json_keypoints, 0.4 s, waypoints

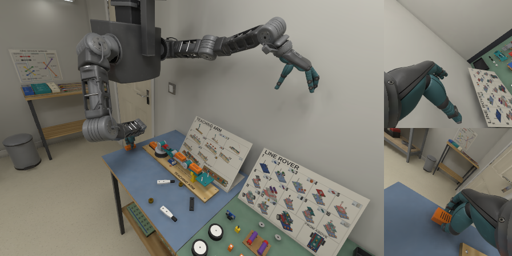R -32 -45 886, -1 0 -100, -95 30 1, 25, tips 15 27 124, 23 67 125, 6 67 125, -10 40 62. L 790 54 1452, 14 25 -96, -99 2 -14, 96, tips 15 12 123, 21 -106 124, 4 -106 125, -13 -107 122. Base. Camera 771 -719 1591, -40 78 -47, 86 50 10
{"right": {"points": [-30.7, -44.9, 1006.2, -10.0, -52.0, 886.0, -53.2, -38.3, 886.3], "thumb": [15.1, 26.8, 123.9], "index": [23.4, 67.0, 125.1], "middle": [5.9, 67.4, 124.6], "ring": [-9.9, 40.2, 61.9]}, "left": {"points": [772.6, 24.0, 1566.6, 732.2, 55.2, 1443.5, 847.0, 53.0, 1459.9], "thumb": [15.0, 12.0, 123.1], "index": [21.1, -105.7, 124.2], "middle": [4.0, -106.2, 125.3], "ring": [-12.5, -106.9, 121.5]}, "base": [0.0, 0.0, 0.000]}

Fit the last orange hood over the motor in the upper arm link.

{"right": {"points": [14.6, -33.9, 1068.6, 26.5, -42.0, 948.5, 0.9, -25.4, 948.7], "thumb": [17.9, 52.7, 115.0], "index": [21.7, 53.2, 121.0], "middle": [6.2, 56.1, 119.8], "ring": [-9.9, 41.2, 57.0]}, "left": {"points": [773.4, 24.3, 1566.9, 732.2, 55.3, 1444.0, 847.1, 52.8, 1459.6], "thumb": [15.0, 11.9, 123.1], "index": [21.1, -105.6, 124.2]}}
